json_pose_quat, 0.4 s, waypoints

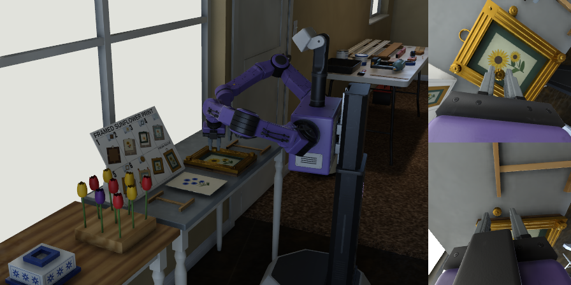R 481 -67 69, -1 0 -100, -100 3 1, 45. L 463 123 91, 10 -34 -94, -97 -24 -1, 24. Base. Camera -247 2170 881, 31 -89 -34, -94 -33 0
{"right": {"position": [0.481, -0.067, 0.069], "rotation": [0.004, 0.697, -0.717, -0.002], "gripper": 0.045}, "left": {"position": [0.463, 0.123, 0.091], "rotation": [0.105, 0.773, -0.609, 0.146], "gripper": 0.024}, "base": [0.000, 0.000, 0.000]}

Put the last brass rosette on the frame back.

{"right": {"position": [0.491, -0.049, 0.044], "rotation": [0.001, 0.677, -0.736, 0.000]}, "left": {"position": [0.373, 0.177, 0.089], "rotation": [0.124, 0.693, -0.699, 0.127], "gripper": 0.012}}
